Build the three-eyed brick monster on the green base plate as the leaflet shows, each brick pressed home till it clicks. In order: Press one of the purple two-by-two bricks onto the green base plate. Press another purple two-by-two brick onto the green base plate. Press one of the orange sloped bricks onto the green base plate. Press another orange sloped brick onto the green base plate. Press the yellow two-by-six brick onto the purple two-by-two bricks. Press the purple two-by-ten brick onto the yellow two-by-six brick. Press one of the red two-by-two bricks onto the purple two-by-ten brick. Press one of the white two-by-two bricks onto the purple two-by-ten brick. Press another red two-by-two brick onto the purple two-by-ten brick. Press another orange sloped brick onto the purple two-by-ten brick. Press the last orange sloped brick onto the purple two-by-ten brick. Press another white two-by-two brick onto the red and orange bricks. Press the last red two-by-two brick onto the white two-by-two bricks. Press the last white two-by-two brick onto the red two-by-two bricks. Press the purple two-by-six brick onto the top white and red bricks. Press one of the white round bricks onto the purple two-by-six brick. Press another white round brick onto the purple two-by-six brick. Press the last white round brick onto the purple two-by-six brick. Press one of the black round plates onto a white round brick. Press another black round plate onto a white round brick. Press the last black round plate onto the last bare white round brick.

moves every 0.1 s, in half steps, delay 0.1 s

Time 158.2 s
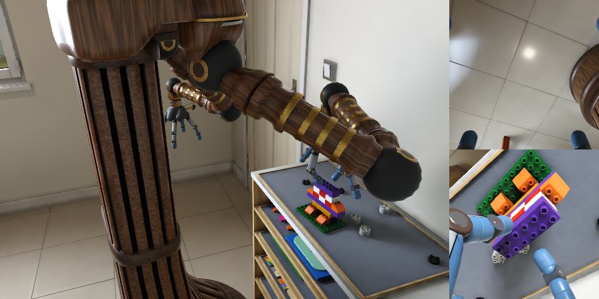C524 R575651517500600500591500542043t500469679i642500661m500531678r360500663e576590414 L427687705500600499599500490195t500610679i610500679m500390679r390500679e496624628

Rt500505500m500496501r494500495
Rt500505500
Rt500505500m500494500
Rt500505500i503500497m500494499
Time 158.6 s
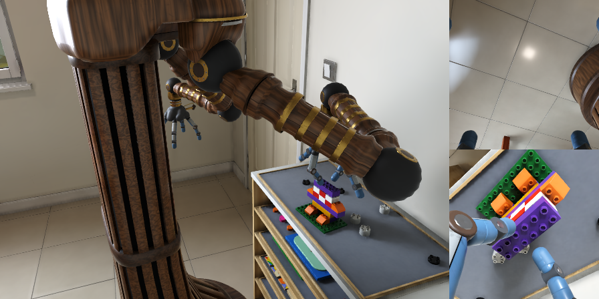C524 R575651517500600500591500542034t500474679i643500661m500528679r354500657e576590414 L427687705500600499599500490195t500610679i610500679m500390679r390500679e496624628

Rt500505500m500494499
Rt500505500m500494500
Rt500505500m500495500
Rt500505500m500495500
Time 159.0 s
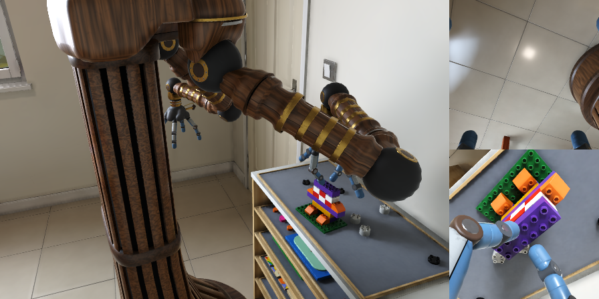C524 R575651517500600500591500542022t500480679i642500661m500521679r354500658e576590414 L427687705500600499599500490195t500610679i610500679m500390679r390500679e496624628

Rt500505500m500494500
Rt500505500m500495500
Rt500505500m500494500
Rt500505500m500494500
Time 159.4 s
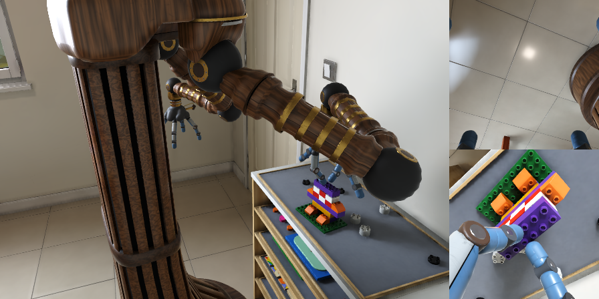C524 R575651517500600500591500542008t500487679i642500661m500514679r354500658e576590414 L427687705500600499599500490195t500610679i610500679m500390679r390500679e496624628

Rt500505500m500494500
Rt500505500m500494500
Rt500503498m500494497
Rt500512493i501500499m500481489r505500504
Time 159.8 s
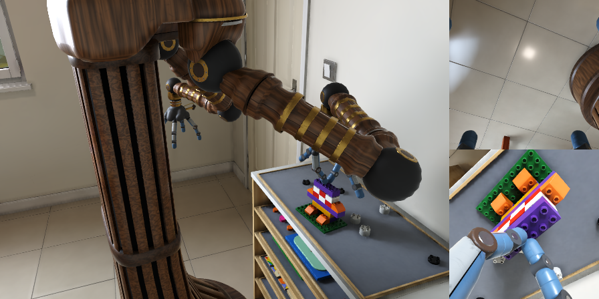C524 R575651517500600500591500542000t500492679i642500661m500509680r354500658e576590414 L427687705500600499599500490195t500610679i610500679m500390679r390500679e496624628

R499502498t500522485i498500502m500468476r507500506
R499504498t500517490i490500508m500475483r508500506
R497510499t500510495i489500508m500485491r508500506
R497516499t500503499i490500507m500495497r508500506
